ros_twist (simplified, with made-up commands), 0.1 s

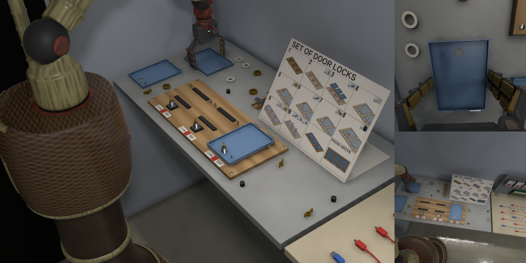R 624 440 822, 0 0 -100, -97 -25 0, 129. Base. Camera 86 -1443 1959, 19 77 -61, 95 -31 -10

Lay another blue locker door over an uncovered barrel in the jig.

twist: {linear: {x: 0.002, y: 0.003, z: 0.025}, angular: {x: 0.00, y: 0.00, z: 0.00}}
gripper: {position: 0.112}
cmd_vel: {linear: {x: 0.000, y: 0.000}, angular: {z: 0.00}}
